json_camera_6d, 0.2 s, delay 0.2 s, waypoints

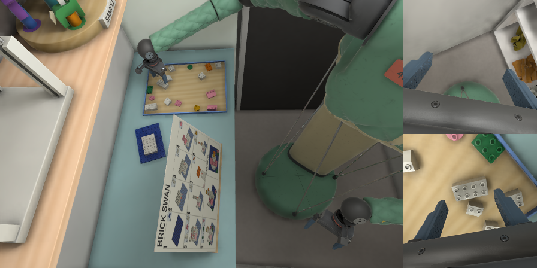R -223 -301 1231, 11 41 91, -81 -49 31, 72. L 483 412 927, -22 72 66, -77 -54 33, 110. Base. Camera 1049, -11 -40 -91
{"right": {"position": [-0.223, -0.301, 1.231], "rotation": [-0.574, 0.770, -0.277, -0.812, -0.492, 0.314], "gripper": 0.072}, "left": {"position": [0.483, 0.412, 0.927], "rotation": [-0.591, 0.436, -0.679, -0.774, -0.541, 0.327], "gripper": 0.110}, "base": [0.000, 0.000, 0.000]}

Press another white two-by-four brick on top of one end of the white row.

{"right": {"position": [-0.223, -0.301, 1.232], "rotation": [-0.570, 0.773, -0.278, -0.815, -0.490, 0.309], "gripper": 0.072}, "left": {"position": [0.483, 0.412, 0.927], "rotation": [-0.594, 0.439, -0.674, -0.773, -0.543, 0.328], "gripper": 0.110}, "base": [0.000, 0.000, 0.000]}
